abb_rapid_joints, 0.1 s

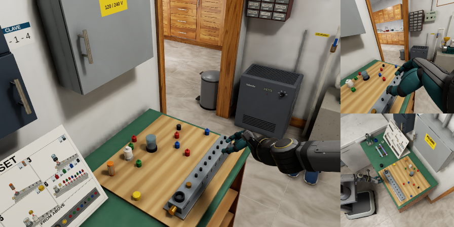R joints -1 -11 7 135 86 -19 -9, 504 28 1061, 67 39 -63, 50 -86 0, 21, tips 13 16 104, 13 62 105, 5 37 62. Torso joints 531. Base. Camera 122 496 1579, 68 -47 -57, -58 -81 -2
MoveAbsJ [-1.4,-10.9,7.3,134.8,86.0,-18.8,-9.0], vmax, fine, tool0;
g_MoveTo 20.8;
Set_thumb [12.9,16.3,104.2];
Set_index [13.1,62.5,105.0];
Set_middle [5.3,36.8,62.5];
Set_torso [530.6];
Set_base [0.0,0.0,0.0];

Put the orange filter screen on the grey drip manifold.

MoveAbsJ [-3.2,-6.4,9.0,134.2,83.3,-15.5,-9.4], vmax, fine, tool0;
g_MoveTo 20.9;
Set_thumb [13.1,15.9,104.2];
Set_index [13.2,62.9,105.0];
Set_middle [5.3,36.8,61.7];
